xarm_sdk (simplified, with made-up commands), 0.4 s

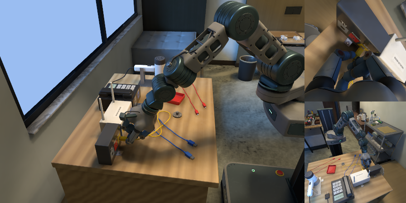R 708 266 47, 50 -1 -87, -2 -100 0, 5, tips 0 -12 158, -16 0 127, 0 11 158, 23 0 96. Camera 493 912 638, 16 -83 -54, -99 -17 -3
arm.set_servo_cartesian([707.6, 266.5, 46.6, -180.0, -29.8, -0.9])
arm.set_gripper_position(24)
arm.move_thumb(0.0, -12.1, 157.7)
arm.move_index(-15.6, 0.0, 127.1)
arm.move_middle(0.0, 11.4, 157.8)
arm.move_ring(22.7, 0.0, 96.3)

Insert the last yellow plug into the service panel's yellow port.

arm.set_servo_cartesian([711.9, 266.4, 46.4, -180.0, -29.8, -0.9])
arm.set_gripper_position(0)
arm.move_thumb(0.0, -9.3, 156.8)
arm.move_index(-19.2, 0.0, 123.2)
arm.move_middle(0.0, 8.5, 154.6)
arm.move_ring(23.5, 0.0, 98.0)
